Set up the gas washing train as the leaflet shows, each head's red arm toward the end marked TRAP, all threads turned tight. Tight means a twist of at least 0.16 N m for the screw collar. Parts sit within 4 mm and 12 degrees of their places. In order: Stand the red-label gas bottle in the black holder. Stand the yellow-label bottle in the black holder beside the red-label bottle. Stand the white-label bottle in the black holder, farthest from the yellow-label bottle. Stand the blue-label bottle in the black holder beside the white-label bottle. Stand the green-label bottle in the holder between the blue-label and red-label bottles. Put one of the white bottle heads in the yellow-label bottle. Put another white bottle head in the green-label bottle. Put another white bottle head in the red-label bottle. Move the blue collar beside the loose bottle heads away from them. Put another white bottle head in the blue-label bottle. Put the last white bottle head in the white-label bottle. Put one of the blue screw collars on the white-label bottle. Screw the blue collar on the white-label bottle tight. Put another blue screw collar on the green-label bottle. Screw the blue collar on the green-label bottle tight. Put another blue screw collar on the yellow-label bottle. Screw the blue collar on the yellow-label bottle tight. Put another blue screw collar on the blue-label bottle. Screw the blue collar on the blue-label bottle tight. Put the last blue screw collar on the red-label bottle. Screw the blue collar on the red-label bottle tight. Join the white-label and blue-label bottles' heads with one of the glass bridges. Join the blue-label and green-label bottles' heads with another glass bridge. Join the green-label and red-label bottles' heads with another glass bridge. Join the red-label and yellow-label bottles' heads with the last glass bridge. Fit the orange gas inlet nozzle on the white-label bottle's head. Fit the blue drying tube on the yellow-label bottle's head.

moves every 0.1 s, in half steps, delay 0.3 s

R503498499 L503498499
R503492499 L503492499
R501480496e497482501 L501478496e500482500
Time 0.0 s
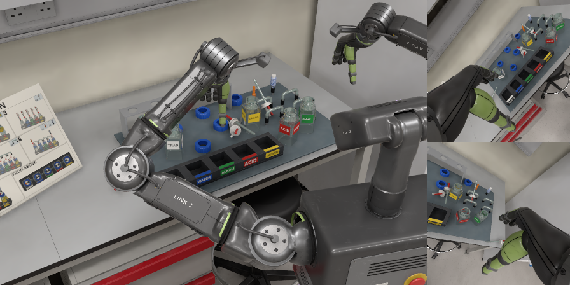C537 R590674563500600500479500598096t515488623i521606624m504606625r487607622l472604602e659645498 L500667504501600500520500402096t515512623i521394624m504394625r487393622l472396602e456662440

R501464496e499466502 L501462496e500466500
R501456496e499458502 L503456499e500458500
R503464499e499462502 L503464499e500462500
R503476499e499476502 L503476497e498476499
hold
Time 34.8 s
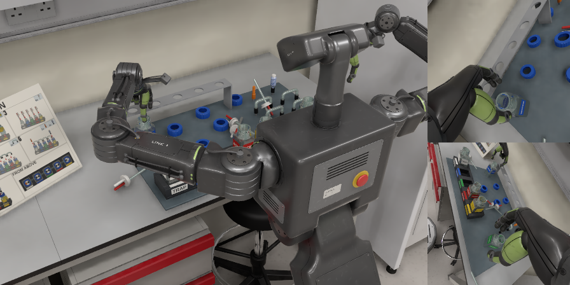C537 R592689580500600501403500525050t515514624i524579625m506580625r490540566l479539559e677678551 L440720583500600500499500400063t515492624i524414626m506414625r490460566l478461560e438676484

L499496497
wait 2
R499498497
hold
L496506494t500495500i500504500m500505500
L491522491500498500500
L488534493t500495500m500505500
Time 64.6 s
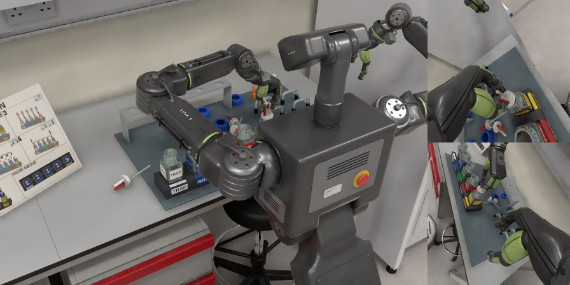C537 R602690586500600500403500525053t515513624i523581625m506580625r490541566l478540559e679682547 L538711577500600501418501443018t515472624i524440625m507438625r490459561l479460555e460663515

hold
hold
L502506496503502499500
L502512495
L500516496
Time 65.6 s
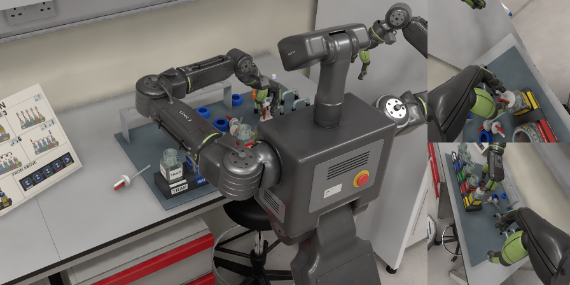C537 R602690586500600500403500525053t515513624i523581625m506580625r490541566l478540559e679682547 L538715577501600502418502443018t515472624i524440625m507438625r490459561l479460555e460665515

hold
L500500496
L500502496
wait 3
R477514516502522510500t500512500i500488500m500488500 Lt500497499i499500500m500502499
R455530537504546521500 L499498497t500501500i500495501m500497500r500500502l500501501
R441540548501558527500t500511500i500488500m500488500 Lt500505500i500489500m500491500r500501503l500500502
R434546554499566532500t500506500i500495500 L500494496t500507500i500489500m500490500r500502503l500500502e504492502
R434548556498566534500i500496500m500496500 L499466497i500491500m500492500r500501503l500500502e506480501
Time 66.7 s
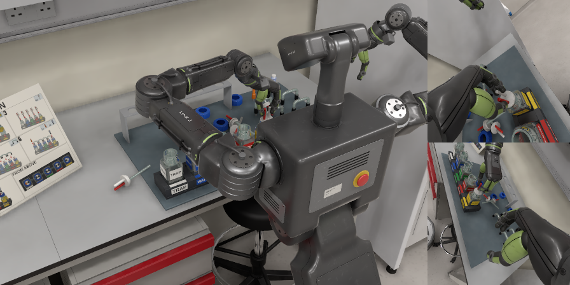C537 R600691588497600500405497532048t515515625i523578625m506578625r490541566l478540559e679682547 L538715577501600502418502443017t515472624i524441625m507438625r490459561l479460555e460665515

R434546554495564535500t500504500i500497500 L496436494i500496500m500497500e506468496
R435544552491562535500t500504499m500498499r500500499 L472434474500494500500l500500501e481466470
R436544550487560534500t500502500m500499500r500499500 L441448450500488500500l500500501e455472443
R435544552484560537500t500504499i500498500m500498500r500500499 L418464429500484500500e438480418
R432546555481562538500t499500500i501500500m500500501r500500501 L407476417500480500500e433488400
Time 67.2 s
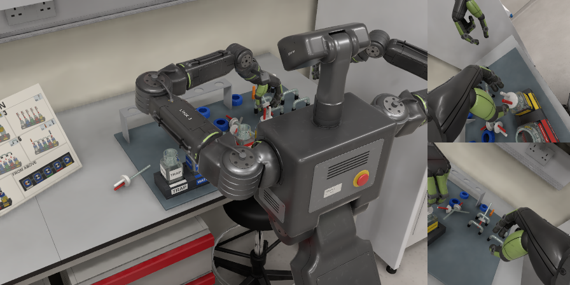C537 R583704604471596507443477579023t515527625i523565625m506565625r490541566l478540559e678681548 L538708577501600502418501444036t515479624i524427625m507428625r490460565l478460558e460661514

R430550559476560540500t500499500 L405484414498478499500l501501501e435500390
R431550561472558542500t500499500m500501500 L403486413498478499500e443510383
R434550560470556543500 L405486414497480501500e453514379
R435550559466554542500 L405484414497480501500e464518373
R438546556467548540500i499500500r500500499 L405484414497478501500e474526370
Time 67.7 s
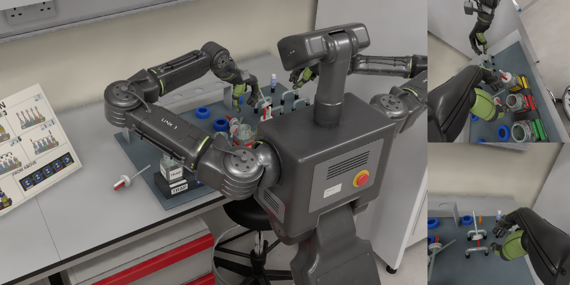C537 R564717619446583514501484599019t515530624i524564625m506564626r490540566l478540559e664677568 L517699558501600502428502431037t515479624i524427625m507428625r490460566l478461559e444657490

R443542549469540536500 L403486413498478499500e486534369
R463526530478526525500 L403486413498480499500
R487508510491512509500 L402486415497480501500
R500498500 L405484414497478501500
L405484414497478501500
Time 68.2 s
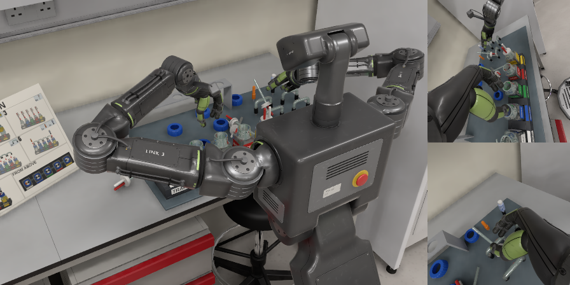C537 R546730635426564521545523586019t515530624i524564625m506564625r490540566l478540559e643681583 L491696535501600502443502418037t515479624i524427625m507428625r490460566l479461560e435663455

L404484416499478502500
L403486418499478502500
L411486424497482501500
L425488436497484501500e526528461
L452492459497490501500e513518482
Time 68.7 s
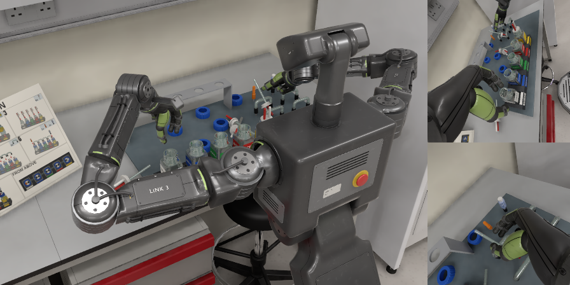C537 R544731637425562523548528583019t515530624i523564625m506564625r490540566l478540559e640682584 L465692512501600502461502408037t515479624i524427625m507428625r490460566l479461560e441676424

hold
hold
L502498501
hold
hold
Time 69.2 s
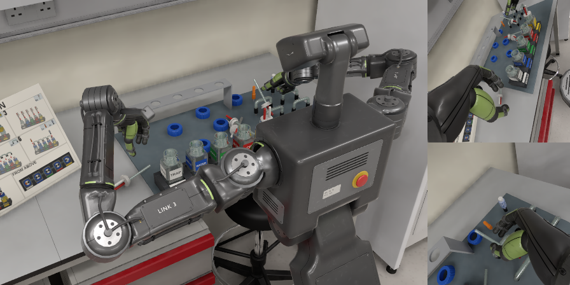C537 R543731637425562523548528583019t515530624i523564625m506564625r490540566l478540559e640682584 L449690498501600501472501404037t515479624i524427625m507428625r490460566l479461560e446683414

hold
R504498500 L505496498
hold
R504498500
hold
hold
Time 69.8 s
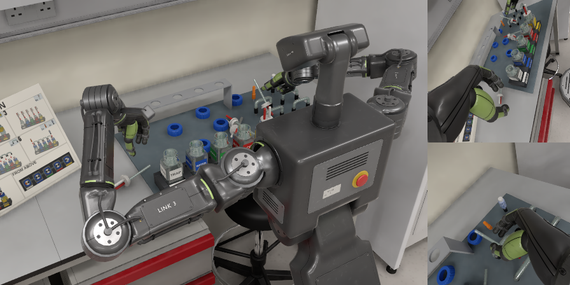C537 R544731637425562523548528583019t515530624i523564625m506564625r490540566l478540559e640682584 L449690498500600501472501404037t515479624i524427625m507428625r490460566l479461560e446682414

R492510503
R482522507
R475526507
R477520507
R487510505
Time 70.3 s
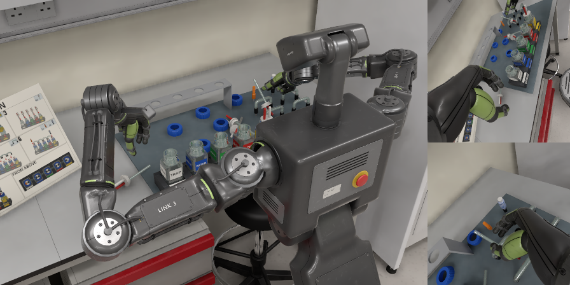C537 R543732637425562523548528583019t515530624i523564625m506564625r490540566l478540559e640683584 L449690498500600501472501404037t515479624i524427625m507428625r490460566l479461560e446682414

hold
hold
R503498497
Rt500504500i500495500m500495500
R503498499
